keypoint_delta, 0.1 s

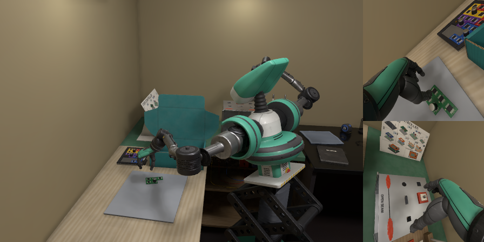R 420 471 1848, 0 100 0, -72 0 70, 96, tips 15 -12 123, 21 106 124, 4 106 125, -13 107 122, -28 104 102. L -176 754 1361, -1 100 1, 98 1 -21, 26, tips 15 -18 124, 15 -75 125, 7 -44 74, -10 -41 66, -22 -39 60. Base. Camera 828, 0 34 94, 100 -1 0

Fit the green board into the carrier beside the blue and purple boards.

R500500500 L535507472506500501495501494t500500500i500500500m499500499r500500500l500500500 B500500500
